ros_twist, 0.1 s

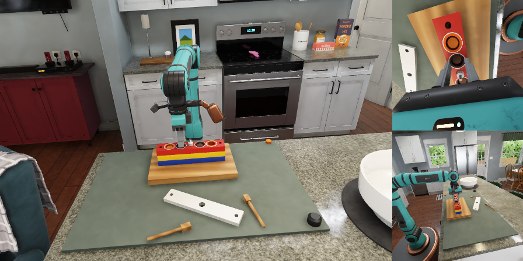R 584 107 125, 0 0 -100, -95 -31 0, 32. Base. Camera 1345 391 610, -84 -25 -48, -25 97 -5

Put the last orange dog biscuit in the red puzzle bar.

twist: {linear: {x: -0.081, y: 0.114, z: 0.148}, angular: {x: 0.00, y: 0.00, z: 0.00}}
gripper: {position: 0.032}
cmd_vel: {linear: {x: 0.000, y: 0.000}, angular: {z: 0.00}}
